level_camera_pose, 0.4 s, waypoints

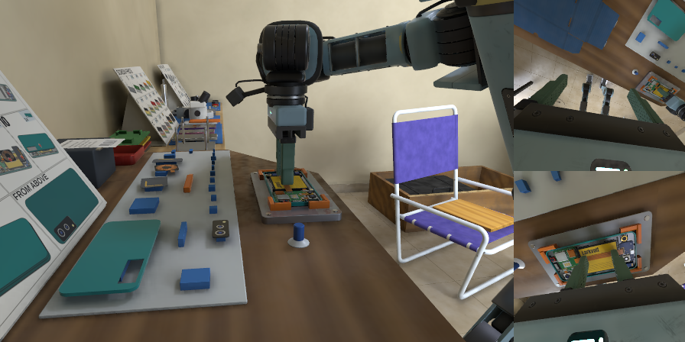R 47 191 605, 0 100 0, -9 0 100, 42. L 93 -58 236, 0 100 0, -35 0 94, 110. Base. Camera 226, 0 30 96, 100 1 0
R512548401500600500491500600042 L523485309500600500465500594110 B500500500

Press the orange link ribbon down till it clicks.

R512548401500600500491500600087
